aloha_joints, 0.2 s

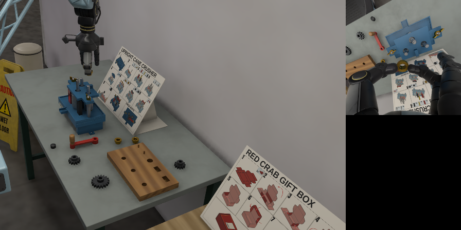R joints -31 44 15 86 -14 52 -13, 628 502 280, 1 0 -100, 43 90 0, 23, tips 0 -26 158, 30 95 176, 0 20 161, -30 94 176. Torso joints 596. Base. Camera 86 -879 973, 51 69 -52, 83 -54 10
[-0.549, 0.764, 0.269, 1.502, -0.242, 0.905, -0.226, 0.15, 0.000, -0.026, 0.158, 0.030, 0.095, 0.176, 0.000, 0.020, 0.161, -0.030, 0.094, 0.176, 0.596, 0.000, 0.000, 0.000]

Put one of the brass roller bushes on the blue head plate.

[-0.578, 0.805, 0.319, 1.477, -0.297, 0.903, -0.360, 0.05, 0.000, -0.016, 0.153, 0.030, 0.095, 0.176, 0.000, 0.006, 0.154, -0.030, 0.094, 0.176, 0.596, 0.000, 0.000, 0.000]
